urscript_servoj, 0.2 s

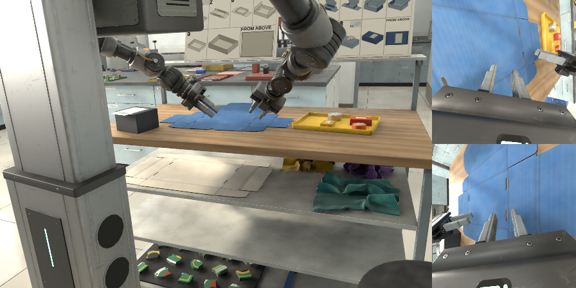R joints 52 16 -68 56 -34 -3 -87, 670 -36 47, 38 65 -65, 32 -76 -57, 30. L joints 59 32 -92 71 -19 6 -72, 638 129 46, 38 -66 -66, -33 -75 57, 30. Torso joints 836. Base. Camera -507 -583 331, 81 50 -29, 51 -86 -5
servoj([0.9034, 0.2838, -1.1858, 0.9833, -0.6011, -0.0453, -1.5145]) # right
rq_move(186) # right
servoj([1.0302, 0.5550, -1.6108, 1.2375, -0.3401, 0.0982, -1.2502]) # left
rq_move(185) # left
set_torso([0.836])
set_base([0.000, 0.000, 0.0000])

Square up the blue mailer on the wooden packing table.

servoj([0.9028, 0.2818, -1.1867, 0.9795, -0.6000, -0.0434, -1.5159]) # right
servoj([1.0286, 0.5531, -1.6118, 1.2338, -0.3386, 0.1004, -1.2516]) # left
set_base([0.000, 0.000, -0.0001])
